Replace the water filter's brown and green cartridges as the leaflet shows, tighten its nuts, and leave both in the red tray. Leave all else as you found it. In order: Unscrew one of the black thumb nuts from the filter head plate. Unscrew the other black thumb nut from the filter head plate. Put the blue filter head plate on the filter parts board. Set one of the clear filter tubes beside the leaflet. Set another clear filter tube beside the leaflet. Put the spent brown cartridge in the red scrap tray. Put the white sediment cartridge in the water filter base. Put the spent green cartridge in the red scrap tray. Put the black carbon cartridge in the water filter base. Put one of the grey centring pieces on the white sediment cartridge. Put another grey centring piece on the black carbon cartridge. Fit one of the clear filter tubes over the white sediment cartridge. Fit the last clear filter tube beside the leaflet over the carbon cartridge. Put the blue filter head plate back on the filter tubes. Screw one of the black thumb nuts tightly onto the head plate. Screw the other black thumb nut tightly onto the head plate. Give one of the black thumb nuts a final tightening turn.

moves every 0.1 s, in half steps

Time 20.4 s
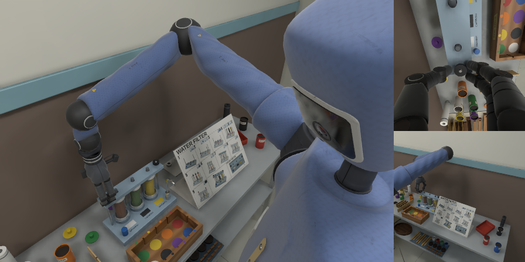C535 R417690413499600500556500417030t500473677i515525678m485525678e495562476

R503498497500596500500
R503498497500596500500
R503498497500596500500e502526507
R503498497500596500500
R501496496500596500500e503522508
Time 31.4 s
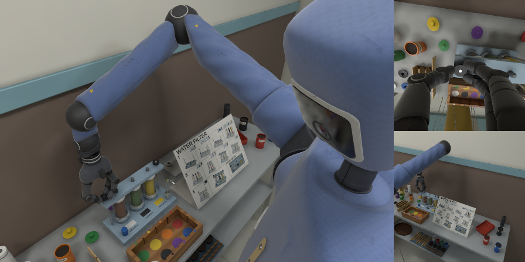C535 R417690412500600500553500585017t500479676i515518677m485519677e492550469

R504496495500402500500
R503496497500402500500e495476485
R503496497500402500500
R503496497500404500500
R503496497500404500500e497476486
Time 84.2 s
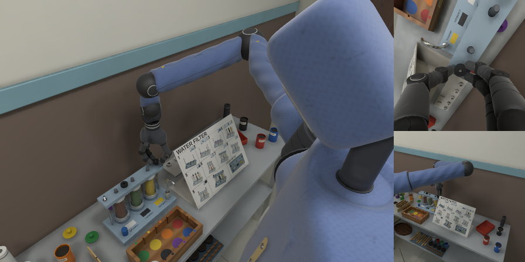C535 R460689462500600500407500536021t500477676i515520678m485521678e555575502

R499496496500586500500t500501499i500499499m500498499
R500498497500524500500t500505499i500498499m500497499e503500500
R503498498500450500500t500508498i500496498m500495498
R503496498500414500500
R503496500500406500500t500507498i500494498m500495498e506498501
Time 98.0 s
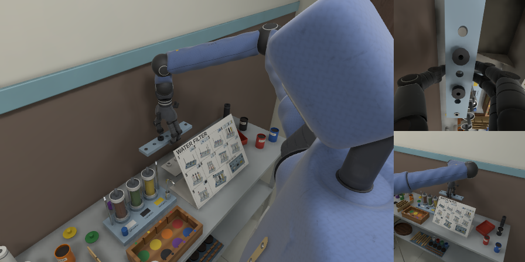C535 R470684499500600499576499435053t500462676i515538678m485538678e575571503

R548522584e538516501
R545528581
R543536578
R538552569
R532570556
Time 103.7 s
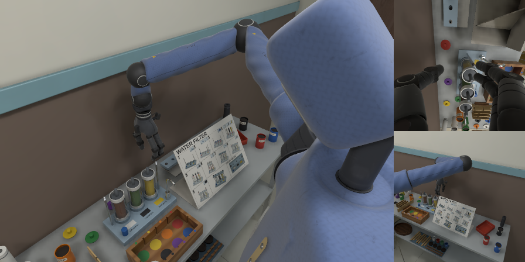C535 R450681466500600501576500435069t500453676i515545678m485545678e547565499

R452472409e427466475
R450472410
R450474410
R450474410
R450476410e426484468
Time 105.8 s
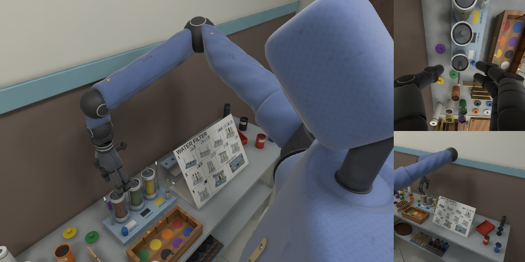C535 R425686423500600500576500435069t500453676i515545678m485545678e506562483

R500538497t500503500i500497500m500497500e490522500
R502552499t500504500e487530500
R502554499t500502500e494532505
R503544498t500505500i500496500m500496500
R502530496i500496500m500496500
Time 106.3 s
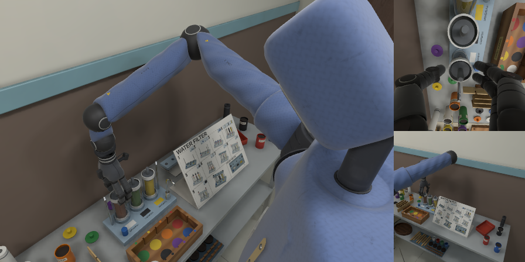C535 R425699423500600500576500435061t500458677i515542678m485541678e503569483

R500516497t500505500i500495500m500495500
R503508498t500505500i500495500m500495500
Rt500505500i500495500m500495500
Rt500501500i500500501m500499500
R500498497t500505499i500497500m500495499
Rt500511497i500493498m500491498
Rt500515496i500489497m500488497
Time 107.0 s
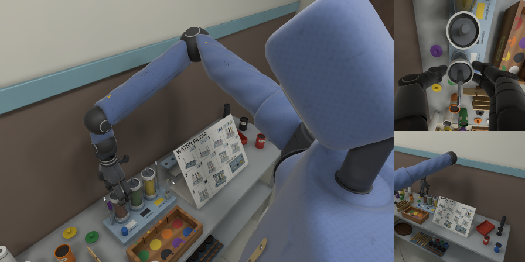C535 R425701423500600500576500435050t500464676i515535678m485537678e502570483

hold
R500484497t500515496i500490498m500487497
R500460497
R500432497
R502412496e521454502
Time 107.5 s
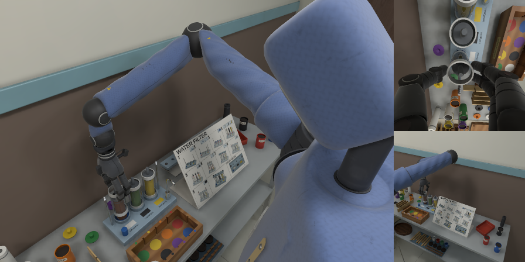C535 R425691423499600500576501435049t500464676i515535678m485537678e504567483

R500398497e520446497
R500396497e519448496
R499394496e521448495
R500394497e520448493
R504402495499498498500e520436487
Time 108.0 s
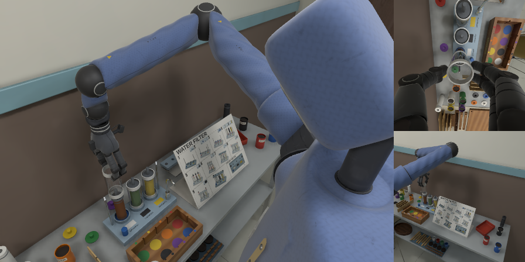C535 R425664423499600500576501435049t500464676i515535678m485537678e511551482

R509412488499496498500e519418476
R519434478502492499500e517416470
R531464467502486499500e516440478
R544498455499480498500e510478493
R553526448499476498500e504506505
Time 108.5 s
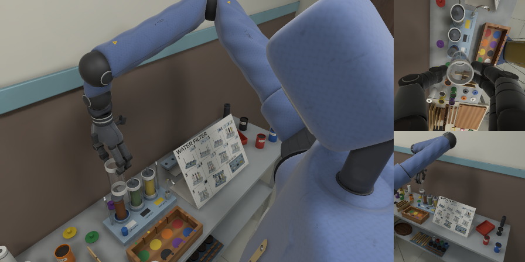C535 R432653416500600500583500444049t500464676i515535678m485537678e515533476

R560542443500474500500e496520508
R565550440500474500500e490530510
R564552435500472500500e484542515
R564552435499472498500e478544511
R562550439499474498500e478534504
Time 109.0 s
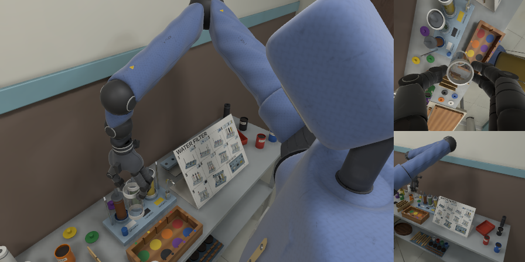C535 R450669399500600501595500469049t500464676i515535678m485537678e511541478

R559546441497476500500e479526498
R550540450497478500500
R537528463500484500500
R525516477500490500500
hold
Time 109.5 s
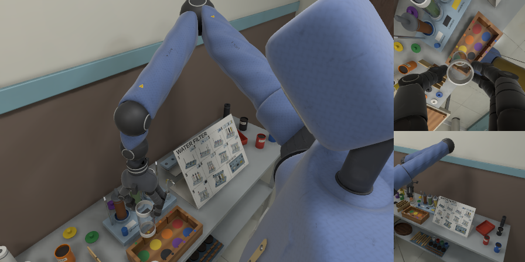C535 R460678390499600500599501484049t500464676i515535678m485537678e504545476

R505498496
hold
hold
hold
B500500499
B500500493
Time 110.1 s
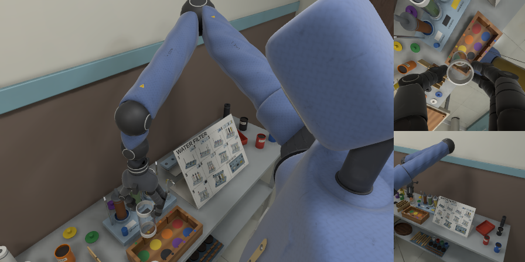C535 R460678390500600500599500484049t500464676i515535678m485537678e504545476

R500498497 B500500480
B500500466
B500500454
B500499443
B500499435
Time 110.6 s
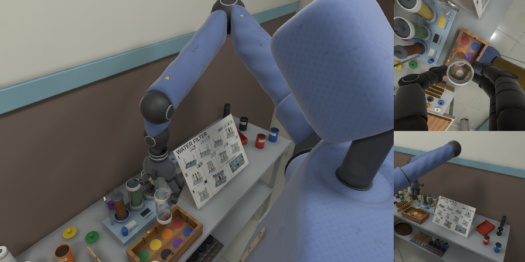C535 R476678406500600500595500467049t500464676i515535678m485537678e529546483

B500500430
B500500427
B500499427
B500499431
B500500438
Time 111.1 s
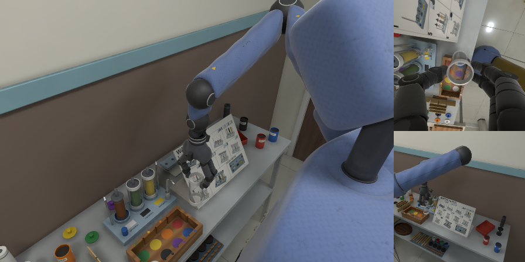C535 R507678426500600500583500444049t500464676i515535678m485537678e578546486

B500500448
B500499460
B500500473
B500500487
hold
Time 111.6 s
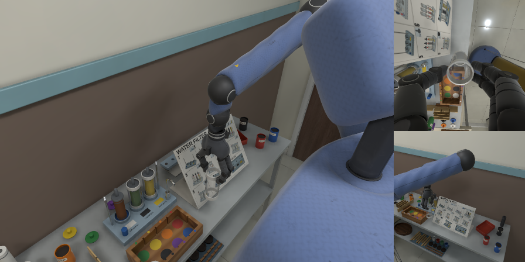C535 R520678432500600500576500435049t500464676i515535678m485537678e602546483

hold
hold
R502496496
hold
hold
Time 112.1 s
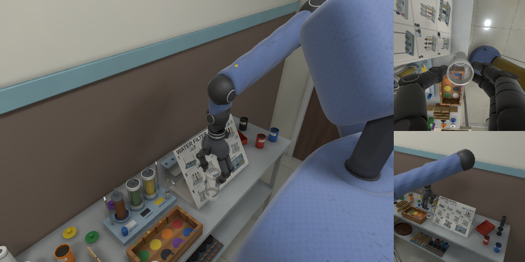C535 R520678432500600500576500435049t500464676i515535678m485537678e602546483

hold
R499520497
R498544495
R498566495
R497580497e478558517
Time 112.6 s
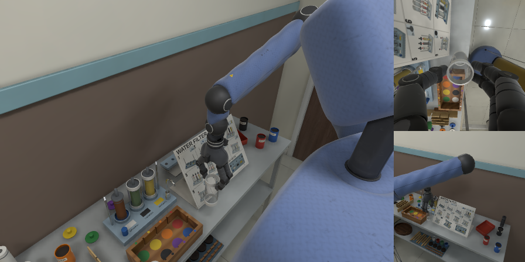C535 R520689432500600500576500435049t500464676i515535678m485537678e598553486

R498586495
R499582493
R498570495
R498554495
R500534494e496528505
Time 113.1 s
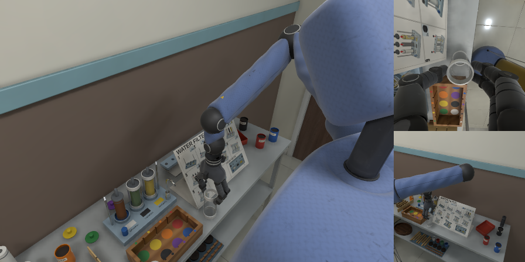C535 R519709431500600500576500435049t500464676i515535678m485537678e591568489

R500518496
R499508497
hold
hold
R499496497t500511498i500493499m500490498
R499494497t500504500i500498500m500497500
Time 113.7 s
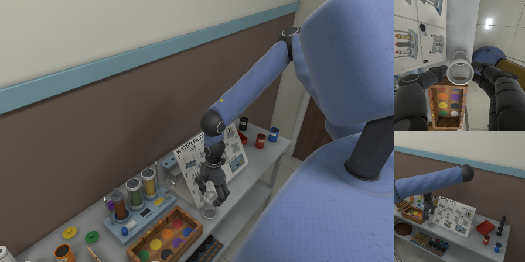C535 R519711431500600500576500435049t500464676i515535678m485537678e591570489

R499492497t500499500i500501500m500501500
R499490497t500498500i500502500m500502500
R500488496t500497500i500503500m500503500
R500484496t500496500i500504500m500504500
R496468498t500492500i500508500m500506500
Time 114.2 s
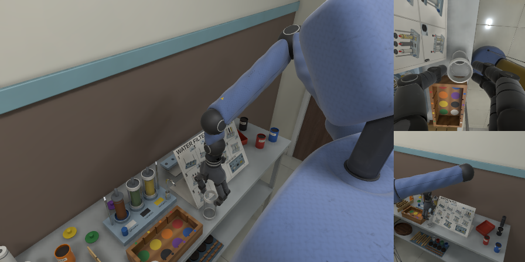C535 R519708431500600500576500435057t500460676i515538678m485540678e591568489

R490450498
R472436499m500504500e496452488
R451434499
R426446502
R412462505i500501500
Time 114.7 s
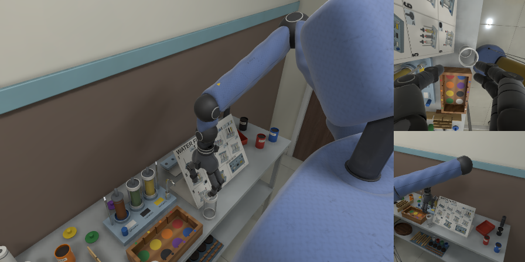C535 R509694432500600500576501435069t500454676i515545678m485545678e586557486

R404470506e436486487
R403474505e433484483
R403476505e432488481
R403476504e434494482
R403476504e435494480
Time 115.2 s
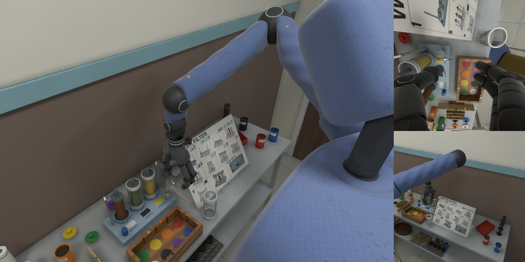C535 R483687434500600500576500435069t500453676i515545678m485545678e567553481

R403476504
R403476505
R403476505
R403476503
R405476504e433498468
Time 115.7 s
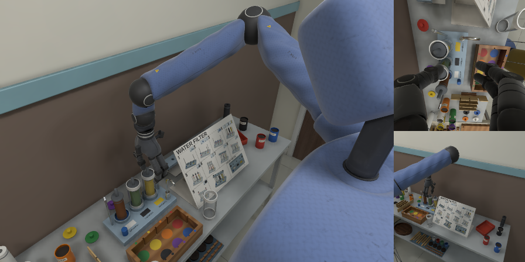C535 R456681436501600500576499435069t500453676i515545678m485545678e548551473

R414484504e438498468
R426494502
R447512502
R468528500
R486530498
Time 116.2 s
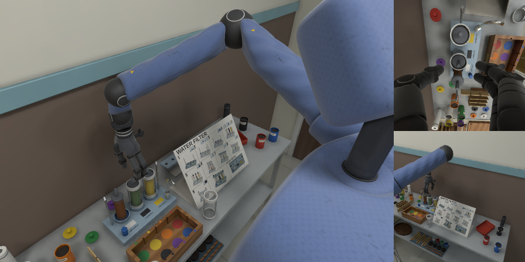C535 R438682438501600500576500435069t500453676i515545678m485545678e534554467

R494520498
R499510497
R500502496500498500500
hold
R499496497500500500500
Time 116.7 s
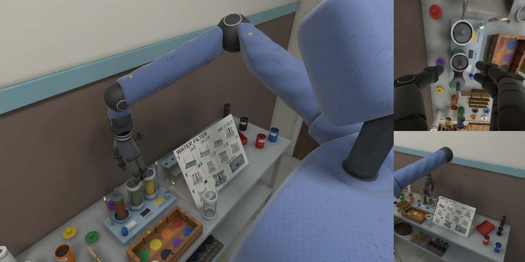C535 R438685438500600500577500436069t500453676i515545678m485545678e533556467

hold
R501498498
hold
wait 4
R502498496
hold
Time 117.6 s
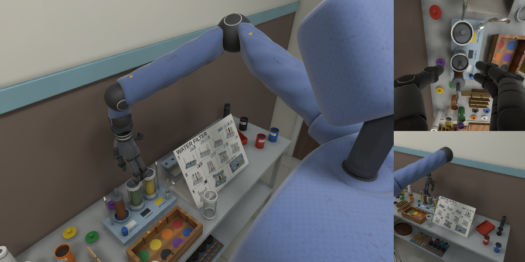C535 R438685438500600500577500436069t500453676i515545678m485545678e533556467

hold
R499498497
hold
R499508497
R501528498
R501546498t500502500i500499500m500499500
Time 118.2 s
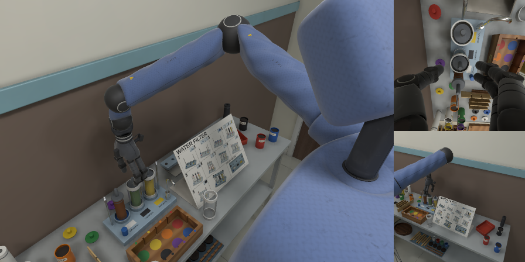C535 R438688438500600500577500436069t500453676i515545678m485545678e533558467

R501554498t500507500i500495500m500495500
R501550498t500502500i500498500m500498500e488532502
R501538498t500508499i500493499m500493499
R500524496t500505500i500495500m500495500
R500512496m500495500
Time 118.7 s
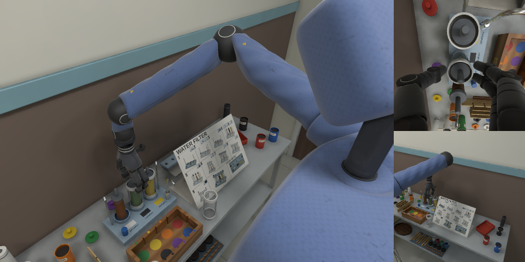C535 R438700438500600500577499436055t500461676i515539677m485539678e530565468

R499502497t500504501i500496501m500496501
Rt500499500i500496500m500499500
Rt500503500i500498500m500498500
Rt500509498i500495499m500493499
Rt500515496i500492498m500489498
R499486497t500514496i500490498m500488497
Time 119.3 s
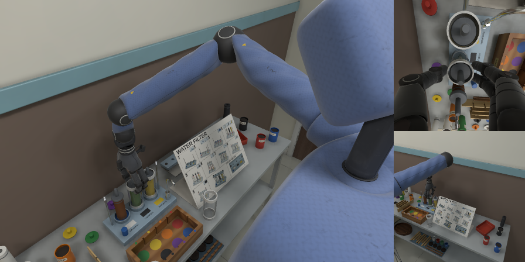C535 R438701438500600500577500436050t500464676i515536678m485537678e530566468

R499460497t500515496i500488498m500486497
R502432496
R502410496
R500398496e517436490
R499392497
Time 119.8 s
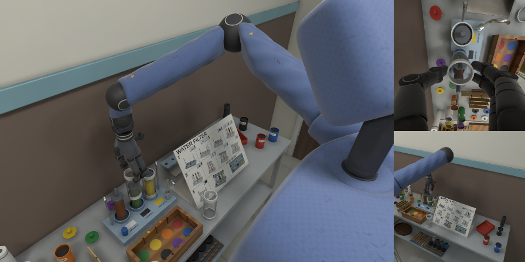C535 R438683438500600500576500436049t500465676i515535678m485537678e534554467

R499392497
R499394497
R507396499
R522400500e534442490
R544418503e549448501
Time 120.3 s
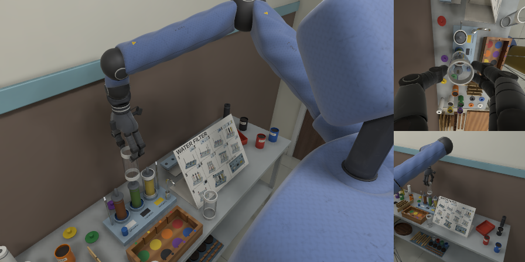C535 R441654439500600500576500436049t500465676i515535678m485537678e542537464

R566440503
R584468506
R596496509
R600512509
R600520509e584510532
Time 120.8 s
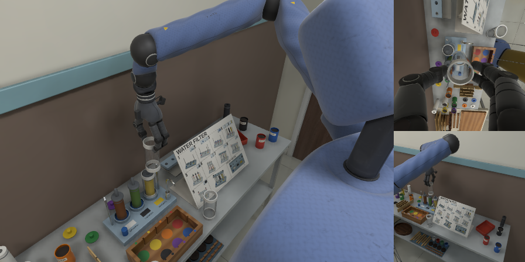C535 R464648441499600500576501436049t500465676i515535678m485537678e564532471

R599522506e586510529
R600522504e586514527
R601522507e589518526
R600522509e591520525
R600522509e593520521
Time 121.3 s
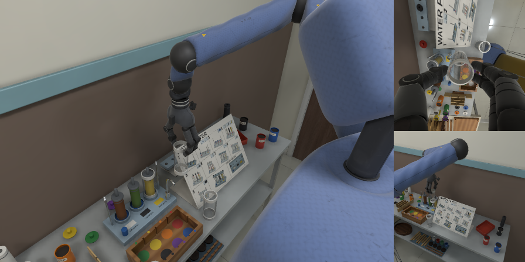C535 R491655444499600500577501436049t500465676i515535678m485537678e589535478

R601522507e595524517
R599522506e596526514
R599524506e596524509
R595532507e594530508
R588544506e585542509
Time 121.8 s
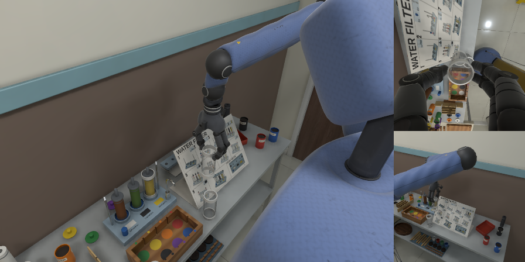C535 R519663447499600500577500436049t500465676i515535678m485537678e615541481

R575562507e569552511
R559578505e550556514
R539592501e525564519
R522596498e502568520
R510598498e492568520
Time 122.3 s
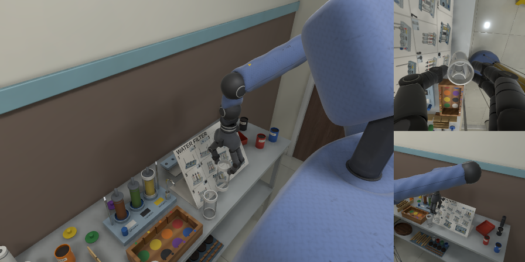C535 R533685449500600499577499436049t500465676i515535678m485537678e624557485

R502598496e485568520
R502590496e487564516
R500574496e488554513
R500552496e494542508
R500532496e500528504
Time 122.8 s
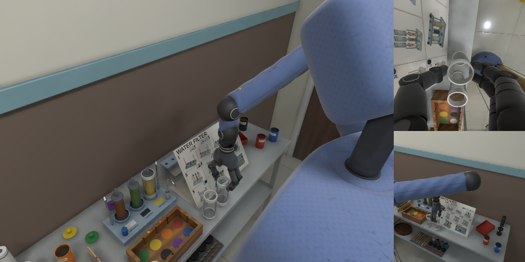C535 R534708449501600499577499436049t500465676i515535678m485537678e618571489

R499516497
hold
hold
Rt500511498i500492498m500490498
R500494496t500504499i500497499m500496499
R500492496t500499500i500501500m500501500
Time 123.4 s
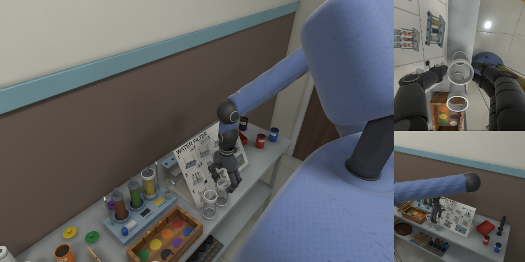C535 R534710449500600500577499436050t500464676i515535678m485537678e618573490

R499490497t500498500i500502500m500502500
R499488497t500497500i500503500m500503500
R499482497t500496500i500504500m500504500
R499466497t500491500i500508500m500508500
R497446497t500493500m500505500
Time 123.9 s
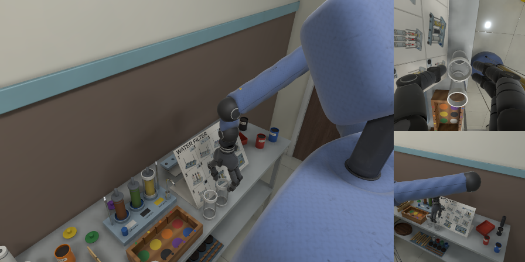C535 R534706449500600500577500436061t500458676i515541678m485542678e619570489

R487424495m500503500e509452489
R471412490t500505500i500496500m500495500e492440488
R448418485t500505500e467446491
R427434478t500505500i500495500m500495500e440458495
R410458476500502500500t500503500e417470496
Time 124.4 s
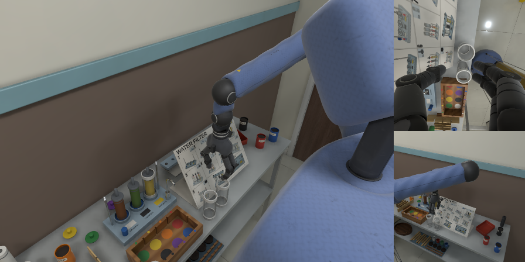C535 R523686446500600500577500436059t500459676i515540678m485541678e612556486

R402476475t500501500i500499500m500499500
R400490474500500500500m500499500
R401496472
R401500472e401500488
R399500472
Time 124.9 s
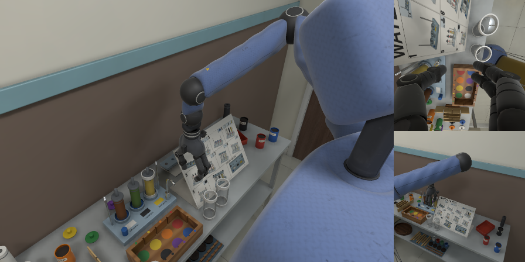C535 R496683440501600500576499435057t500460676i515539678m485539678e583553484

R397498471
R399498472
R401500472e410508476
R398500473e412504472
R398498473
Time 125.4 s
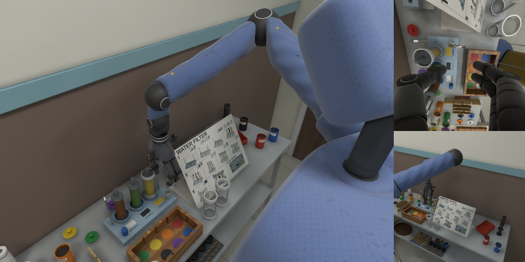C535 R468684433501600500576499435057t500460676i515539678m485539678e556554477

R399498472
R401500472
R401500472
R401500472e420512458
R405498474e421510455
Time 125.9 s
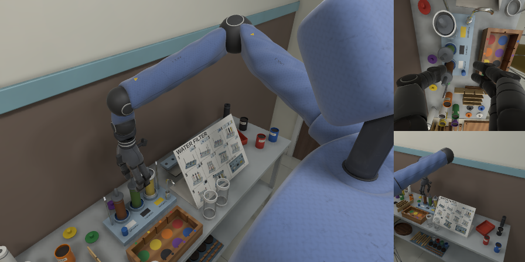C535 R441684426501600500576499435057t500460676i515539678m485539678e532557467

R419498477e436510461
R436500482
R460500488
R475498492
R489498495
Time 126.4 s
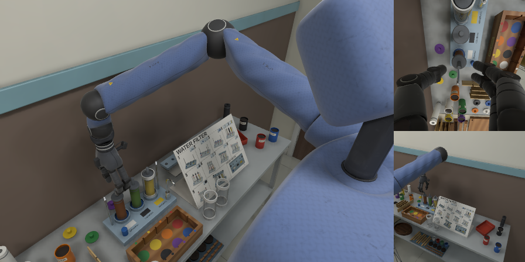C535 R425684423500600500576500435057t500460676i515539678m485539678e520559459

R497498497
hold
hold
hold
R499518497
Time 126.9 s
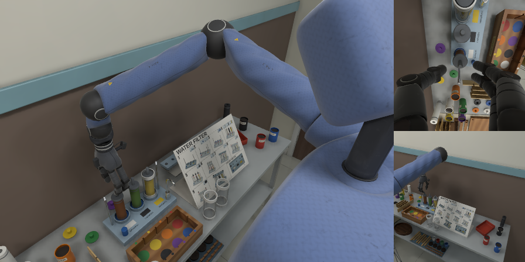C535 R425684423500600500576500435057t500460676i515539678m485539678e520559459

R501540498
R501556498
R499560497t500504500i500496500m500496500
R500562496502500501500t500505500i500495500m500495500
R501556498i500495500m500495500e487538499
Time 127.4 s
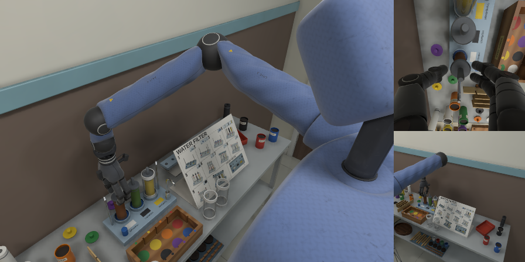C535 R425699423500600500576500435052t500463677i515537678m485536678e517569459

R501544498t500503499e490528498
R501530498t500503500i500497500m500497500
R502520496t500510500i500495500m500495500
R501508498t500504501i500495500m500495500
Rt500504500i500495500m500495500
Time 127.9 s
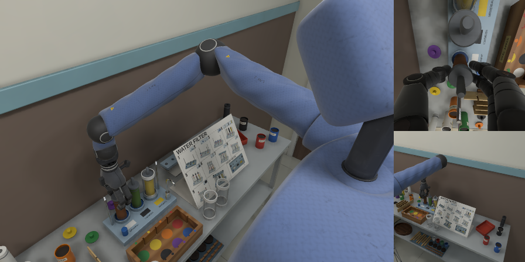C535 R425708423500600501576501435036t500471677i515530678m485530678e515574459

Rt500503500i500495500m500495500
Rt500502500i500499500m500499500
Rt500506499i500497499m500496499
R500494496t500510497i500494498m500493498
R500472496t500512496i500492498m500491497
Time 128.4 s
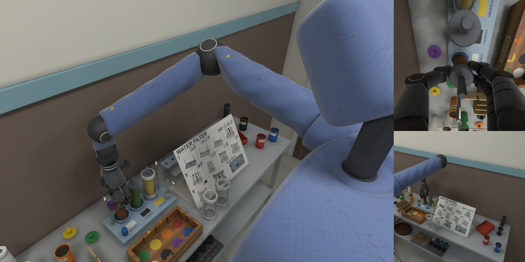C535 R425707423500600501576501435031t500474677i515527678m485527678e516574459

R499444497t500510496m500491497
R501418498t500511497i500491498m500489497
R501402498
R499392497e516434493
R497390497e513432488
